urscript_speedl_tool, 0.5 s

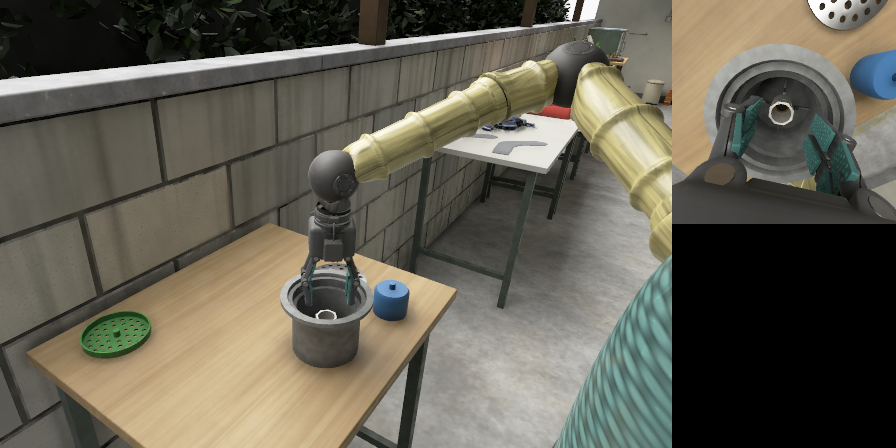R 5 496 712, -1 100 0, 100 1 9, 66. Camera 622, 2 44 90, 100 -4 0

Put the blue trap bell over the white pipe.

speedl(in_tool([0.120, 0.174, -0.062, 0.01, 0.01, -0.90]), a=5)
rq_move(106)
